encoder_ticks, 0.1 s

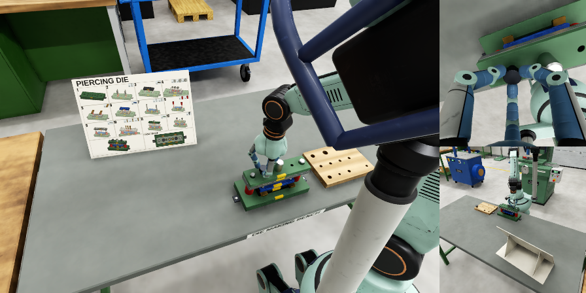R joints -26 -6 125 -6 50 168, 292 142 149, 1 0 -100, -75 -66 -1, 23, tips 0 -20 147, 16 10 146, -17 9 146. Torso joints 175. Base. Camera -116 460 759, 64 -25 -73, -34 -94 3
1752,1985,3472,1979,2620,3962,23,0,-20,147,16,10,146,-17,9,146,175,0,0,2048

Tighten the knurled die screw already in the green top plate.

1752,1985,3472,1979,2620,3958,8,0,-14,145,10,7,144,-12,3,143,175,0,0,2048
